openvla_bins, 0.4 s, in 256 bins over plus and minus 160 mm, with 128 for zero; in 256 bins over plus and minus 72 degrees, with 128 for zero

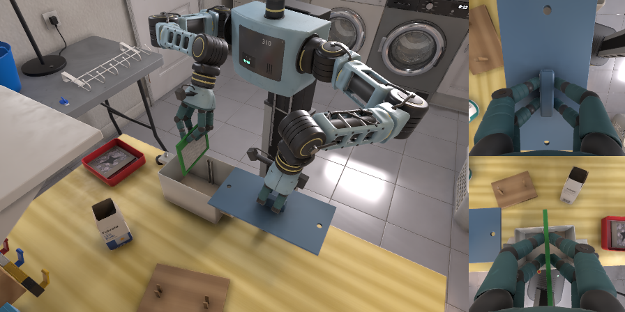R -115 -54 772, -25 91 33, -84 -37 39, 0, tips 19 -9 130, 19 8 131, -19 9 130, -19 -6 131. L 92 105 694, -14 65 74, 50 -60 62, 14, tips 19 15 131, 19 -15 130, -19 -15 130, -19 15 130. Base. Camera 756, -1 -72 -69

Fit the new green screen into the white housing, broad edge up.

130 132 126 128 128 128 1 128 128 128 128 128 128 128 128 128 128 128 128 130 132 127 128 128 128 0 128 128 128 128 128 128 128 128 128 128 128 128 128 128 128
